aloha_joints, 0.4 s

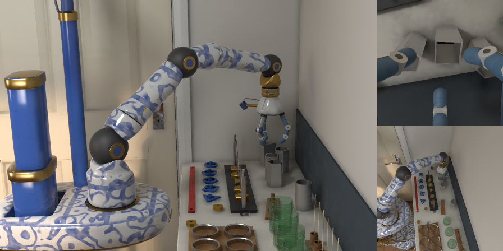R joints -35 44 -8 60 6 76 -20, 561 299 147, 0 0 -100, 67 74 0, 61, tips 0 -39 146, 33 19 147, -33 19 147. Torso joints 464. Base. Camera 326 -1633 720, -2 97 -26, 100 1 -3
[-0.613, 0.772, -0.145, 1.045, 0.103, 1.330, -0.350, 0.43, 0.000, -0.039, 0.146, 0.033, 0.019, 0.147, -0.033, 0.019, 0.147, 0.464, 0.000, 0.000, 0.000]

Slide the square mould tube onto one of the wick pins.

[-0.616, 0.819, -0.141, 1.029, 0.112, 1.291, -0.323, 0.43, 0.000, -0.038, 0.146, 0.034, 0.019, 0.147, -0.033, 0.019, 0.147, 0.464, 0.000, 0.000, 0.000]
